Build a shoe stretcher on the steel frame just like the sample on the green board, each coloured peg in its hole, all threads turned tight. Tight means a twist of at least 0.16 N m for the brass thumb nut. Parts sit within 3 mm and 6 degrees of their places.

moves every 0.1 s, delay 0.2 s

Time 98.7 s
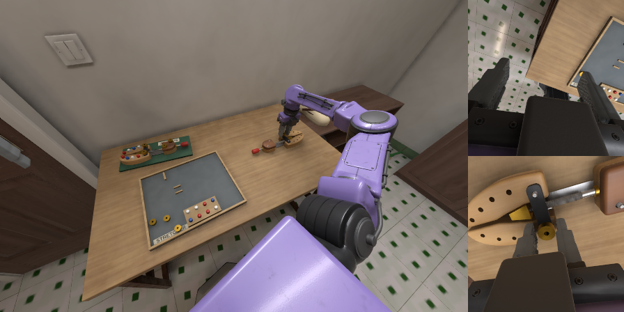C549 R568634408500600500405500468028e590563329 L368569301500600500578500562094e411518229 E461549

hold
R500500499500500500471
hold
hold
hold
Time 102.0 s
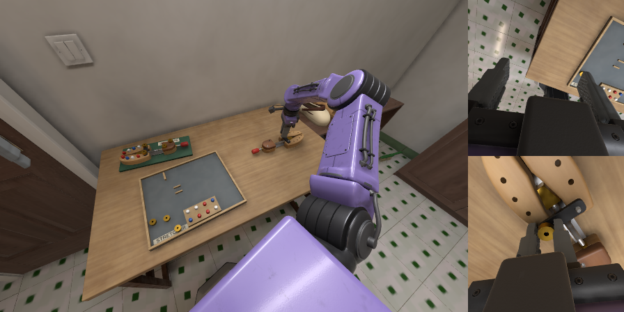C549 R568634408500600500485500401022e571540334 L368569301500600500578500562094e411518229 E461549

hold
hold
R500499500500500500510
R500499500500500500507
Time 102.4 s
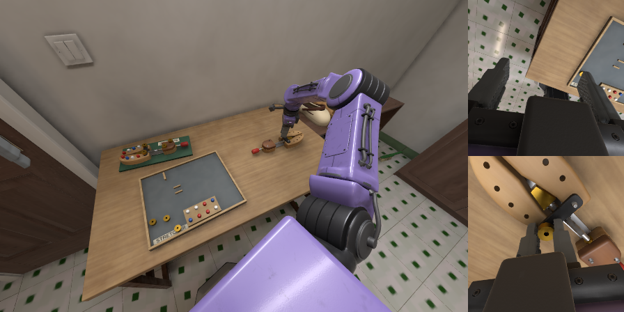C549 R568634408500600500481500402022e570540334 L368569301500600500578500562094e411518228 E461549

R500500500500496500500
R500500500500476500500
R500501500500453500500
R500500500500435500500e520511496
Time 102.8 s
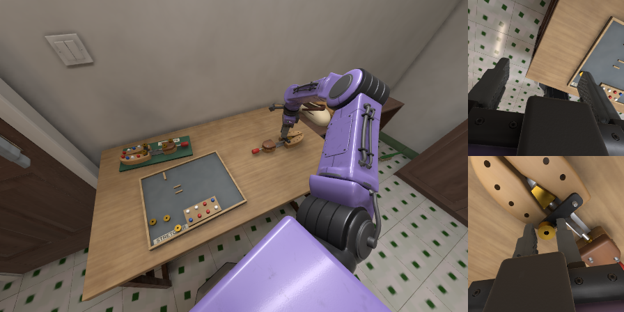C549 R568634408500600500487500401029e571541334 L368569301500600500578500562094e411518229 E461549

R501500499500427500500
R500499499500425500500
R500500500500424500500e521516495
R500500500500424500500
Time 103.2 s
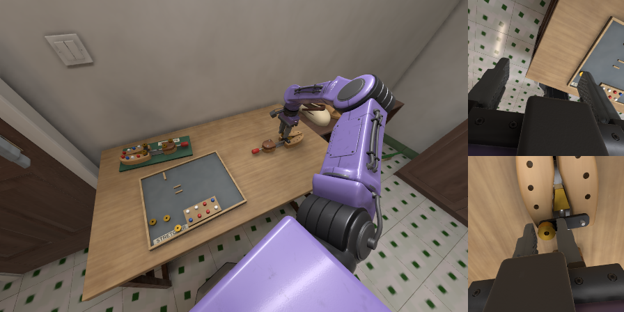C549 R568634408500600500559500419029e577544333 L368569301500600500578500562094e411518229 E461549

R500500500500424500500
R500500500500425500500e517520496
R500500500500425500500
R500500500500425500500
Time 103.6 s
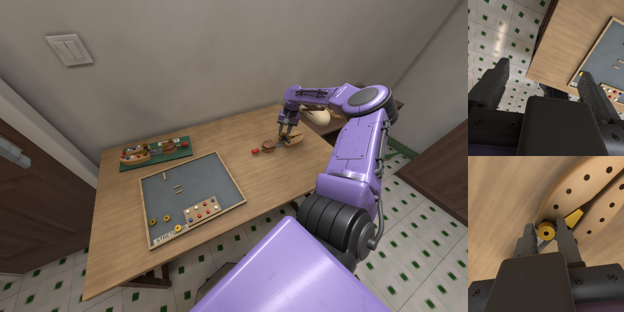C549 R567635408500600500600500492029e583550331 L368569301500600500578500562094e411518229 E461549

R501500500500424500500
R500500500500424500500
R500500500500424500500e509516497
R500500500500425500500
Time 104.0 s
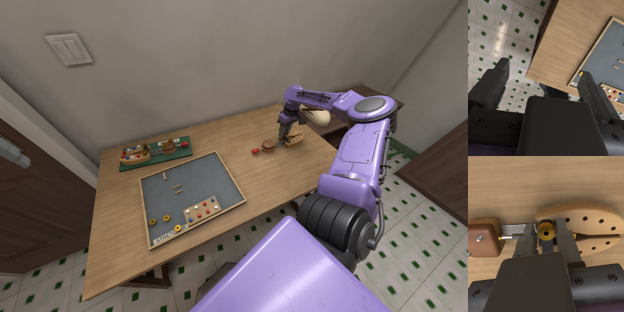C549 R568634408500600500571500570029e587555330 L368569301500600500578500562094e411518229 E461549

R500500500500425500500
R501500500501425500500
R500500500501424500500
R500500499500424500500
